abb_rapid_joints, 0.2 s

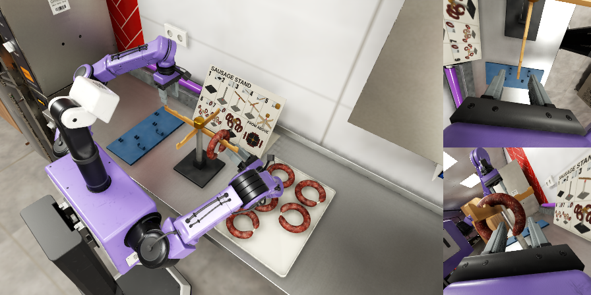R joints 120 17 9 87 118 -115 93, 539 -85 196, -1 97 24, 94 10 -33, 45. L joints 115 46 99 94 -6 -153 -146, 471 207 327, 0 0 -100, -99 -10 0, 50. Torso joints 824. Base. Camera -76 -586 1104, 49 45 -75, 70 -71 4
T_ROB_R: MoveAbsJ [119.6,16.6,9.2,86.9,118.4,-115.2,93.4], vmax, fine, tool0;
T_ROB_R: g_MoveTo 45.5;
T_ROB_L: MoveAbsJ [114.6,45.6,99.0,93.8,-5.7,-152.5,-146.3], vmax, fine, tool0;
T_ROB_L: g_MoveTo 49.6;
Set_torso [824.4];
Set_base [0.0,0.0,0.0];

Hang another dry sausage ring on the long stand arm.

T_ROB_R: MoveAbsJ [120.5,17.7,3.2,81.0,111.7,-120.7,97.0], vmax, fine, tool0;
T_ROB_R: g_MoveTo 43.6;
T_ROB_L: MoveAbsJ [114.4,45.8,99.1,93.9,-5.8,-152.5,-146.4], vmax, fine, tool0;
Set_torso [825.2];
Set_base [0.2,0.0,0.0];
